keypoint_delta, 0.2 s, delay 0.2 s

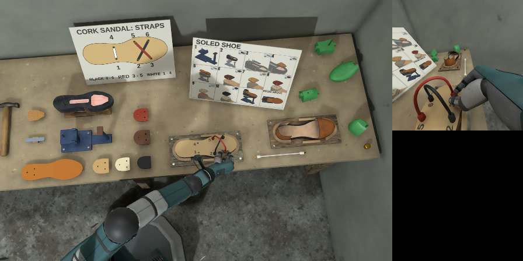R 123 1429 320, 12 64 76, 99 0 -15, 0, tips 15 35 124, 16 56 126, 6 45 63. Base. Camera 1482, 0 96 28, 100 0 0

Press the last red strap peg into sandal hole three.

R498504500507499499498498501t504530486i506471485m500500500 B500500500
